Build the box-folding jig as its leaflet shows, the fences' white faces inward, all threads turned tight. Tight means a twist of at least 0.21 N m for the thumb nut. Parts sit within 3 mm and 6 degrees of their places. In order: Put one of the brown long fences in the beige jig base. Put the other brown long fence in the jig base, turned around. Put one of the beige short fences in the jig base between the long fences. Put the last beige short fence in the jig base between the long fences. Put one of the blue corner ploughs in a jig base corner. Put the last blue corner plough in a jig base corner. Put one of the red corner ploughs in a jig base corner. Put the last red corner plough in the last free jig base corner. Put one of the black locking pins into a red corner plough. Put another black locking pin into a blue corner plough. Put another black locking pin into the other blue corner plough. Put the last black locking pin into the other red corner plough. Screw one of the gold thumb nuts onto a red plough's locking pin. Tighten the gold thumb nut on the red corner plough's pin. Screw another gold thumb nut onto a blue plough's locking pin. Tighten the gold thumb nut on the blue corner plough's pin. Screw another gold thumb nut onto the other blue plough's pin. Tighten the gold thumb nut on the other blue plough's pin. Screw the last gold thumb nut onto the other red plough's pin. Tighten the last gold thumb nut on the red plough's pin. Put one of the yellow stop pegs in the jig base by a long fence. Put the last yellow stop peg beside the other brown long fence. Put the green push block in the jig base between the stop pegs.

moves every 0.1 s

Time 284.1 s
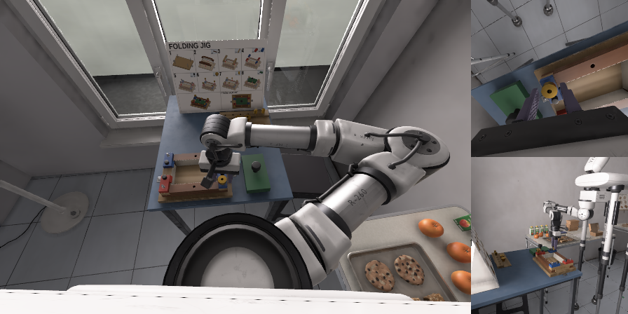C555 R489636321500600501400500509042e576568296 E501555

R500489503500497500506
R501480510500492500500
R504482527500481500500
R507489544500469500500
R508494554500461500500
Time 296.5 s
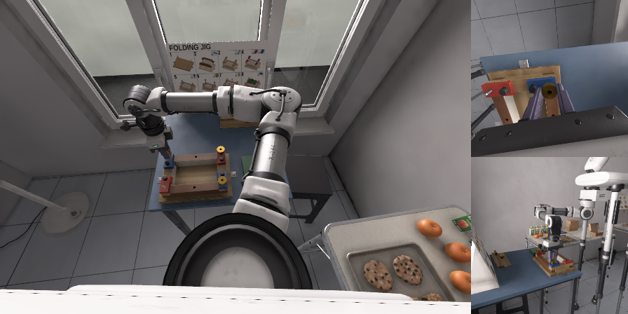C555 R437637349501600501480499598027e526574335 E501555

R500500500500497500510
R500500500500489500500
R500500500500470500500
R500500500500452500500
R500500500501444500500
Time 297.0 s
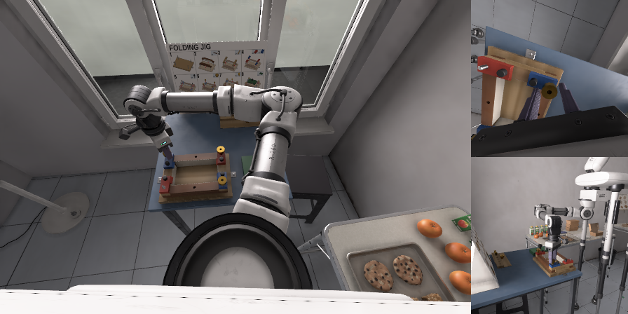C555 R437637349501600501433500574037e526573335 E501555

R499500500501442500500
R499500500501442500500
R500500500501442500500
R500500500501442500500
R500500500501442500500e500505500
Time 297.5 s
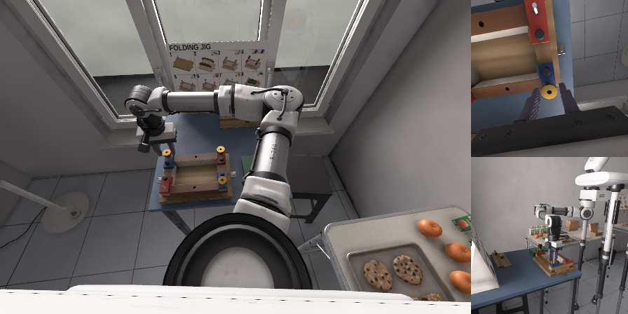C555 R437637349499600501403499474037e527573334 E501555

R500500500501442500500
R500500500501443500500
R500500500501443500500
R500500500501442500500
R500500499501442500500
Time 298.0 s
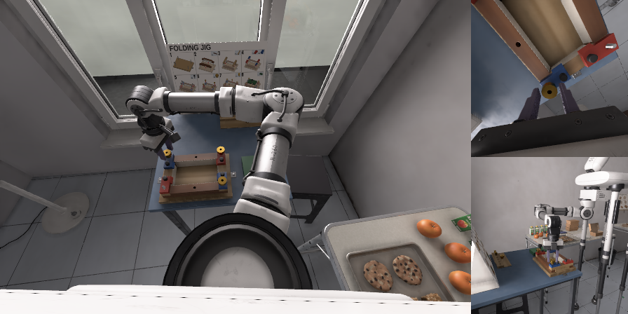C555 R437637349498600500479500402037e527574334 E501555

R500500499501442500500
R500500500501442500500
R500500500501442500500e498504501
R500500500501442499500
R500500500501442499500
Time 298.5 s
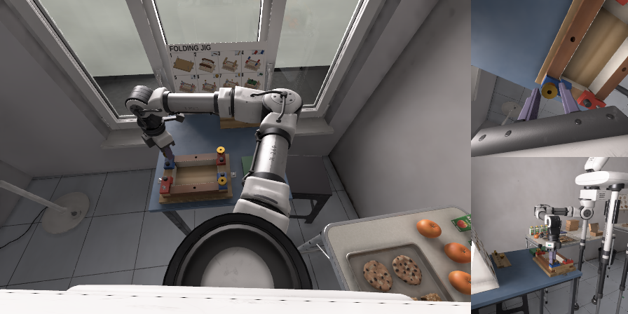C555 R437637349500600499577500436037e526575334 E501555

R500500500500442500500
R501500500500443500500
R501500500501443500500
R500500500501442500500e500501500
R500500501501442500500
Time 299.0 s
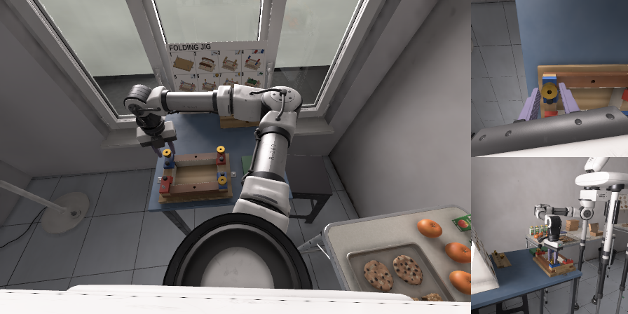C555 R437636349501600499592500539037e526573335 E501555

R500500501501442500500
R500500500501442500500
R500500500500446499500
R500500500500467499500
R500500500500488500500
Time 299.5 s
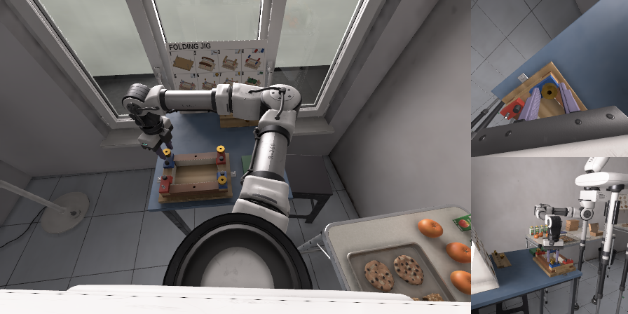C555 R437636349502600500532500595037e525572335 E501555

hold
hold
R500501500500507500477
R500501500500517500500
R500500500500534500500e501504500
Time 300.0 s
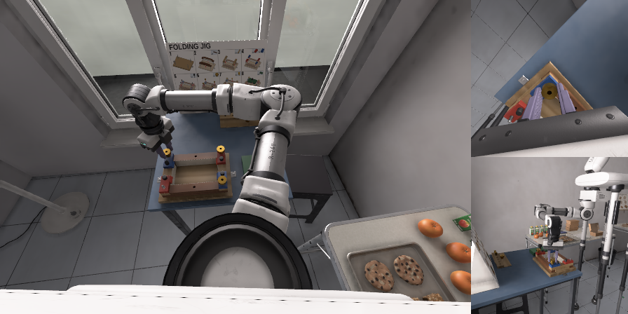C555 R437636349501600500548499588028e525572335 E501555

R500500500499549500500
R500500500499556500500
R500500500499557500500
R500500500499557500500
R500500500499558500500
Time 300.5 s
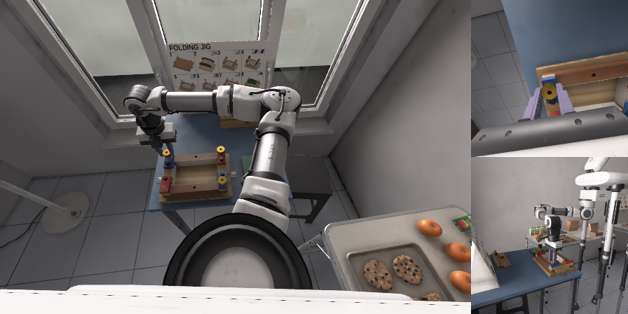C555 R437637349501600499600499502027e526574335 E501555

R500500500499558501500
R500500500499558501500e502505500
R500500500499557501500
R500500500499557501500
R500500500499558501500
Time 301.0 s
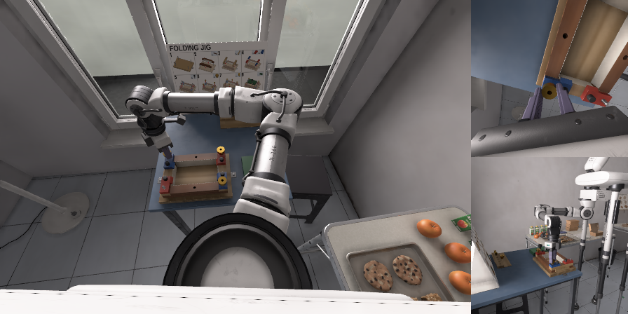C555 R437637349499600499548500412027e527575334 E501555

R500500500499558500500
R500500500499557500500
R500500500499557501500
R500500500499557501500
R500500500498558500500e501504500
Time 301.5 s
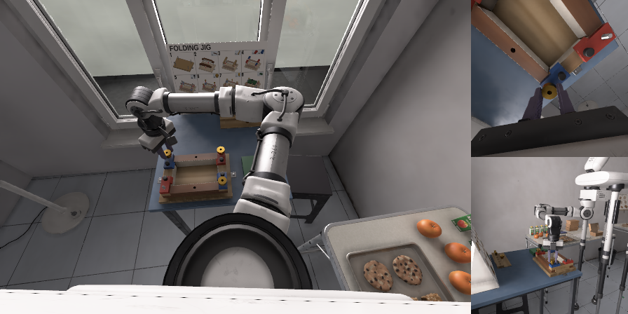C555 R437637349499600501445501417027e527573334 E501555

R500500500498558500500
R500500500499557501500
R500500500499557501500
R500500500499558501500
R500500500499558501500
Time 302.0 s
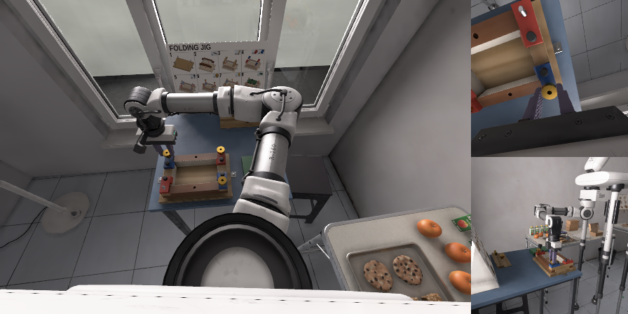C555 R437637349501600502401500510027e526573334 E501555

R500500500499557501500
R500500500499557501500e501505500
R500500500499558501500
R500500500499558501500
R500500500499554501500
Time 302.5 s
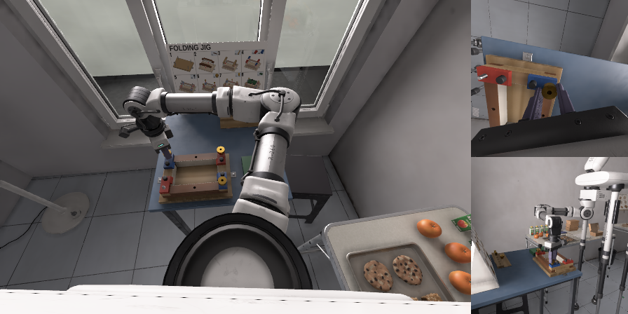C555 R437637349502600501462500593027e525574335 E501555

R500500500499533501500
R500500500500512501500
hold
hold
R500499500500496500510
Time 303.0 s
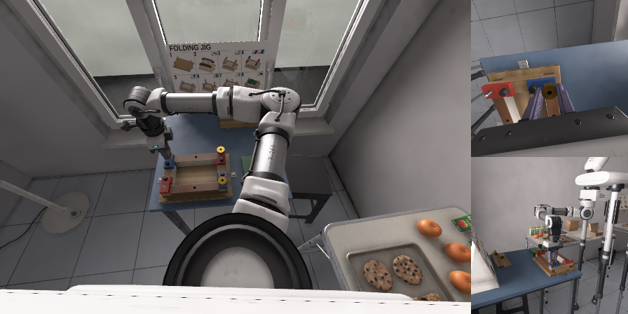C555 R437637349502600501481500598027e526574335 E501555

R500499500500488500500
R500499500500470501500
R500499500500452500500
R500500500501444500500
R499501500501442500500
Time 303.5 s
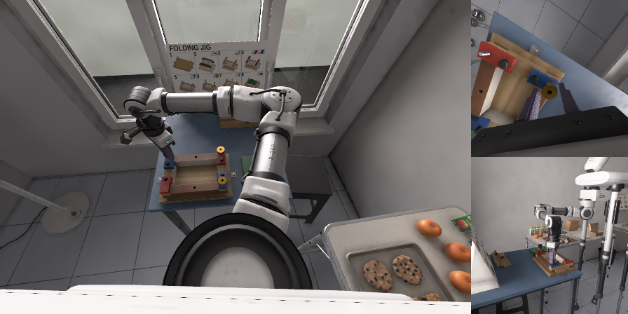C555 R437637349501600501419500559037e526574335 E501555

R499500500501442500500e502504500
R500499500501442500500
R500500500500442500500
R500501500500442500500
R500500500501442500500
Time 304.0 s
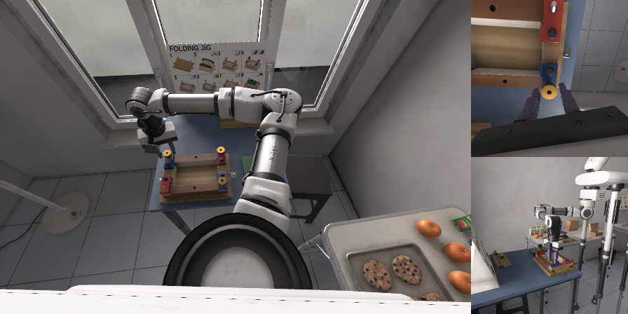C555 R437638349499600501411500455037e527575334 E501555

R500500500501442500500
R500500500501442500500
R500500500501442500500e500504500
R500500499500442500500
R500500500500442500500
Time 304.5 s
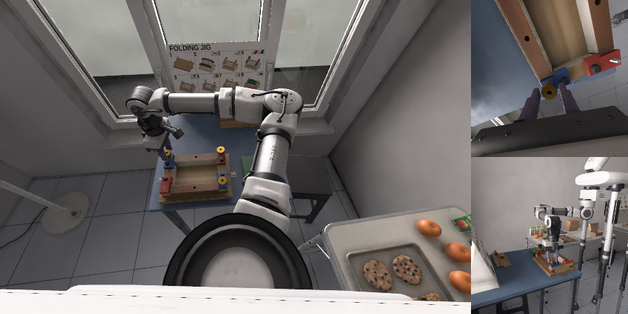C555 R437638349499600499500499400037e527575334 E501555

R500500500501441500500
R500500500501442500500
R500500500500442500500
R500500500500442500500
R500500500501442500500
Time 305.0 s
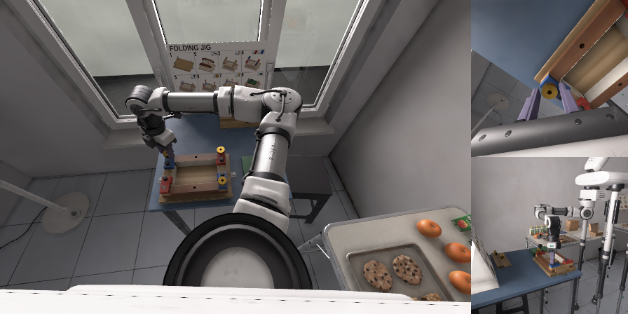C555 R437638349500600498589499455037e526574334 E501555

R500500500501442500500e499504501
R500500500501442500500
R500500500501442500500
R501500500501442500500
R501500500500442500500
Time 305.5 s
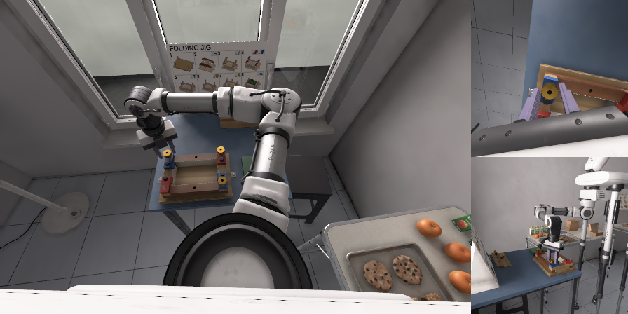C555 R438638349501600499581500559037e526574335 E501555

R500500500500442500500
R500500500501446500500
R500500501501466500500
hold
hold
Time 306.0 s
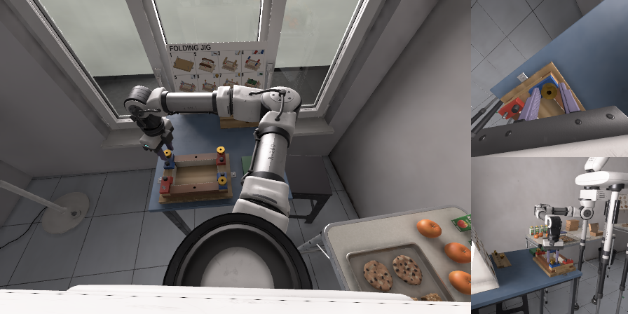C555 R437638349501600500531500595037e526574335 E501555

R500500500500500500500
hold
R500500500500501500477
R500500500500507500500
R500500500500516500500
R500500499500533500500e500503500
R500500499499549500500
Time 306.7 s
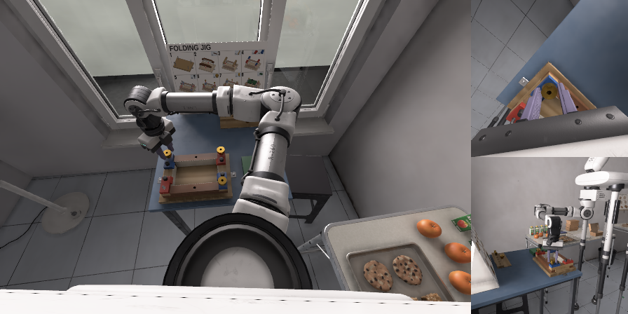C555 R437637349501600500555499583029e526574335 E501555

R500500500499556500500
R500500500499557500500
R500500500499557500500
R500500500499558500500e500504500
R500500500499558500500
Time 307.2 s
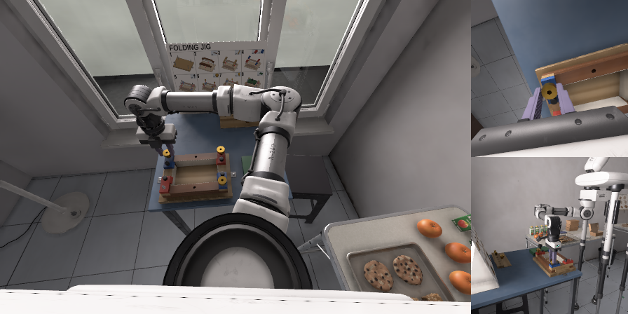C555 R437637349501600499600499491028e526574335 E501555

R500500500499558500500
R500500500500557500500
R500500500500557500500
R500500500499558500500
R500500500499558500500e500503500
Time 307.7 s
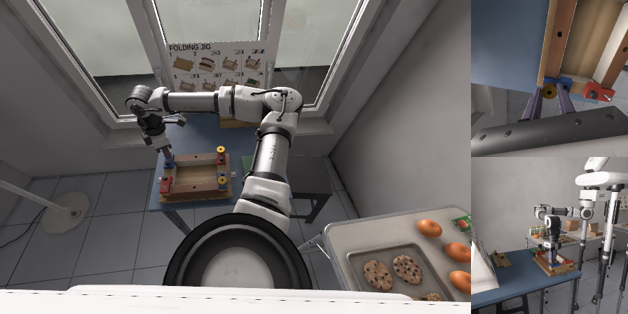C555 R437637349499600499539500408028e527574334 E501555

R500500500499557500500
R500500500499557500500
R500500500499558500500
R500500500499558501500
R500500500499557501500
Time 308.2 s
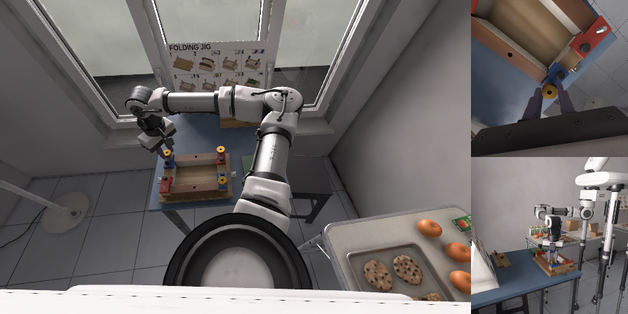C555 R437637349499600501436500423028e527574334 E501555

R500500500499557501500e500503500
R500500500499558500500
R500500500499558500500
R500500500499557501500
R500500500499557501500
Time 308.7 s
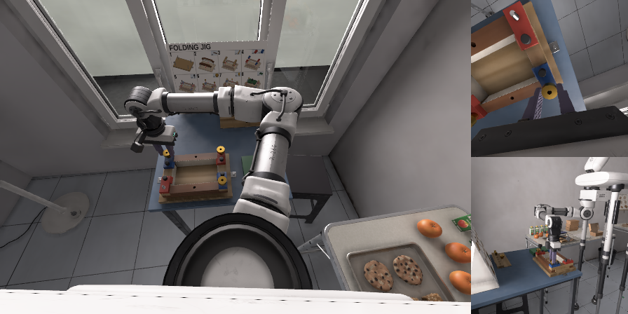C555 R437637349500600501402500520028e526574334 E501555

R500500500499558500500
R500500500499558500500e497504501
R500500500499557500500
R500500500499553500500
R500500500500534500500
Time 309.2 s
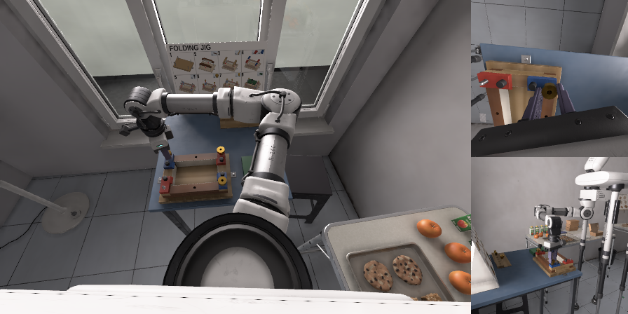C555 R437638349501600501470499595028e526575335 E501555

R500500500500512500500
hold
R500500500500500500500
R500500500500500500510
R500500500500496500509
R500500500500489500500
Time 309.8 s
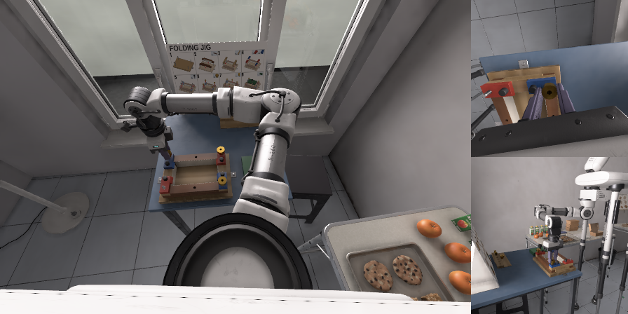C555 R437638349501600501478499598028e526575335 E501555

R500500500500471500500
R500500500501452500500
R500500500501444500500
R500500500501442500500
R500500501501442500500e501503500
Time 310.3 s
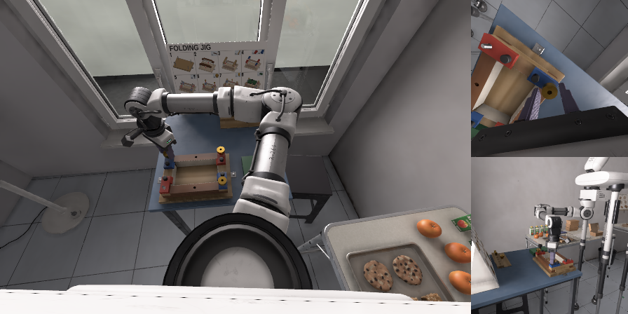C555 R437638349500600501413499549037e526574334 E501555

R500500500501442500500
R499500500501442500500
R499500500501442500500
R500500500501442500500
R500500500501442500500
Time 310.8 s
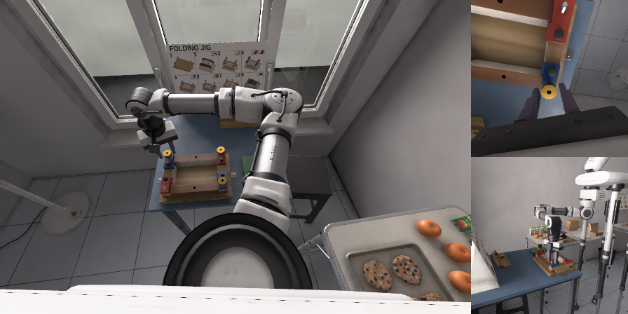C555 R437638349499600501417500445037e527574334 E501555

R500500500501442500500e500504500
R500500500501442500500
R500500500500442500500
R500500499501442499500
R500500499501442500500
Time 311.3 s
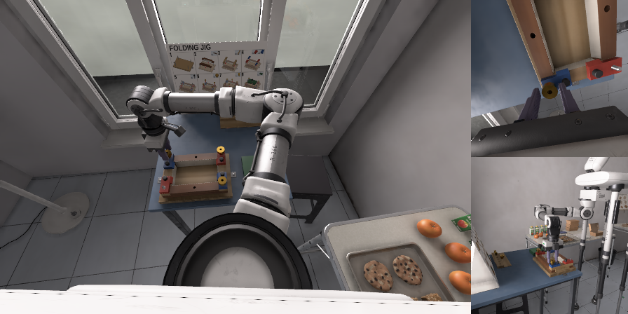C555 R437638349499600500511500401037e527574334 E501555

R500500500501442500500
R501500500501442500500
R500500500501442500500e498503501
R500500500500442500500
R500500500500442500500
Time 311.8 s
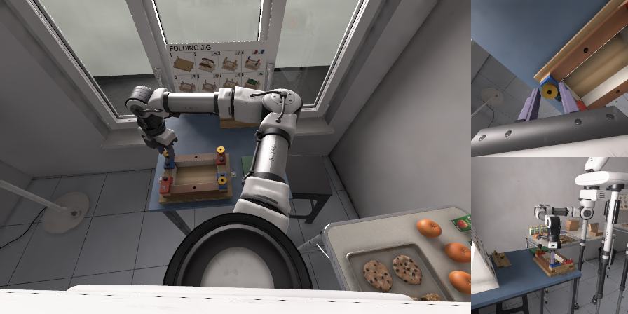C555 R437638349500600499594500465037e526575334 E501555

R500500500501443500500
R500500500501443500500
R500500500501442500500
R501500501501442500500
R500500501501442500500e499503501
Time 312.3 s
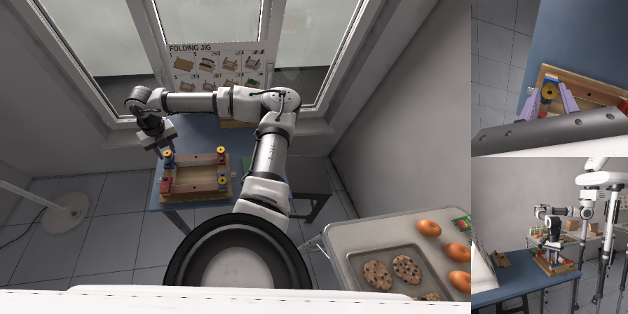C555 R437638349501600499574500567037e526574335 E501555

R500500500501446500500
R500500500501466500500
hold
hold
hold
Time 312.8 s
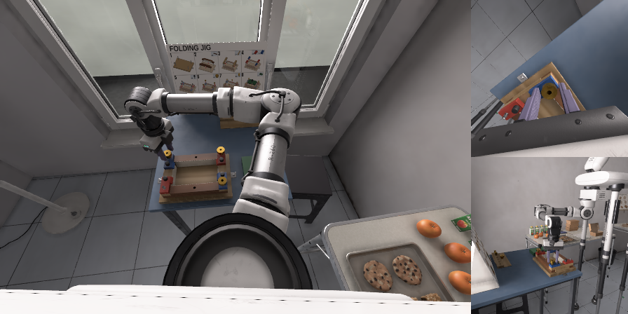C555 R437638349501600500531499595037e526575335 E501555

R500500500500507500477
R500500500500516500500
R500500500499533500500
R500500499499549500500
R500500500499556500500
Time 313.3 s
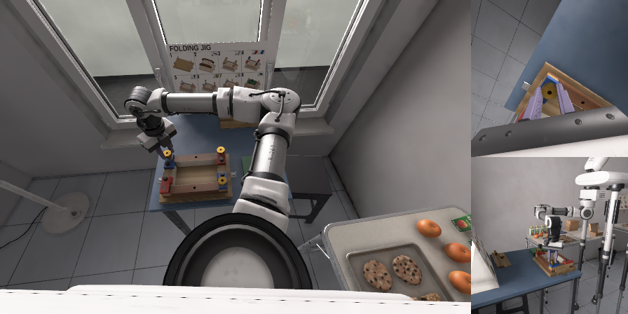C555 R437638349501600500571499570027e526574335 E501555

R500500500499557500500
R500500500499557500500
R500500500499558500500e500505500
R500500500499558500500
R500500500499557501500
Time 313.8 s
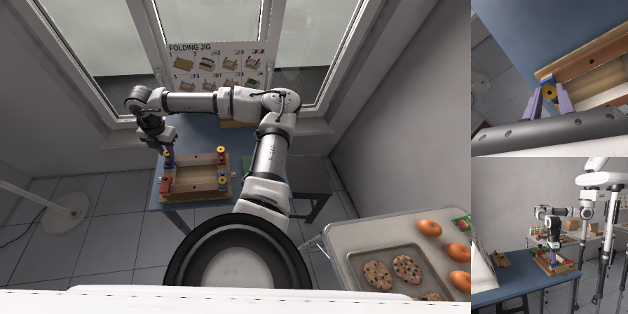C555 R437637349501600499595499470027e526575335 E501555

R500500500499557501500
R500500500499558501500
R499500500499558501500
R499500500499557500500
R499500500499557500500
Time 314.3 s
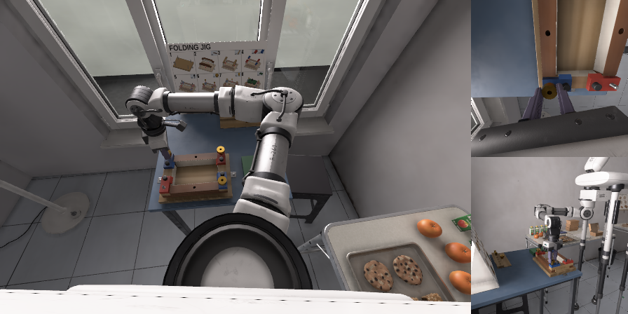C555 R437637349499600500518500402027e527574334 E501555

R500500500499557501500e500504500
R500500500498558501500
R499500500498558501500
R499500500499557501500
R500500500499557501500
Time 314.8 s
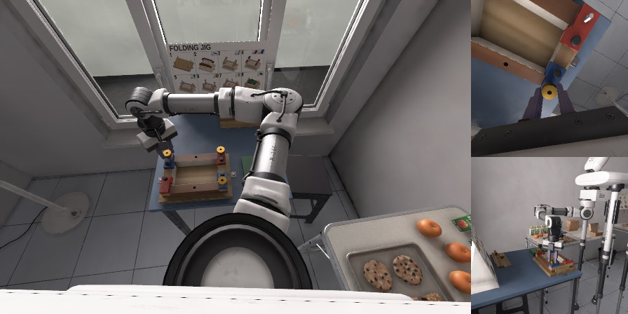C555 R437638349500600501421500438027e527574334 E501555

R500500500499558501500
R500500500499558501500
R500500500499557501500e501505500
R500500500499557501500
R500500500499558501500
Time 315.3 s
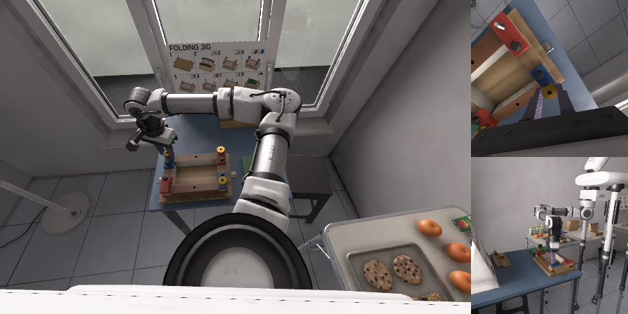C555 R437638349501600502409500541027e526575335 E501555

R500500500499558501500
R500500500499557501500
R500500500499553501500
R500500500499533501500
R500500500500512500500
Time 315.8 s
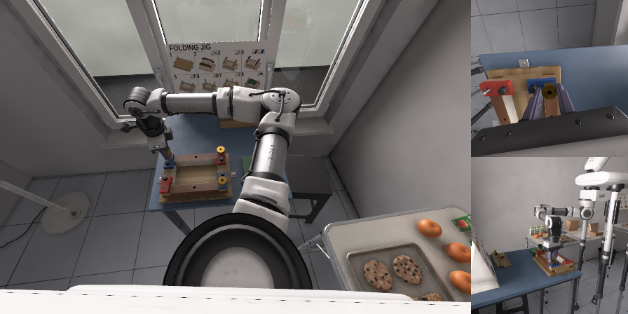C555 R437638349501600501478499598027e526574335 E501555

hold
hold
R500500500500496500510
R500500500500489500500
R500500500500470500500
